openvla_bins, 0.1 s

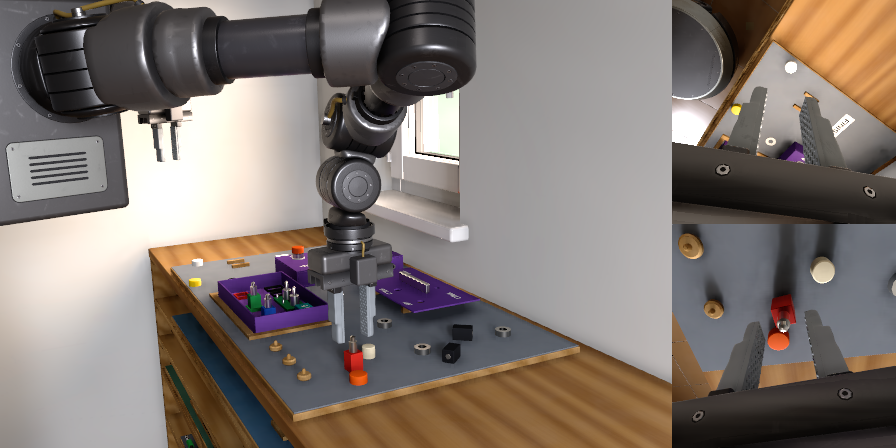R 23 149 978, 4 98 20, 87 -13 48, 36. L -372 -152 1549, 4 98 21, 68 -17 71, 30. Base. Camera 420, -4 -98 -21

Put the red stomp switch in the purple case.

129 135 129 130 127 127 83 128 128 128 128 128 128 69 128 128 128
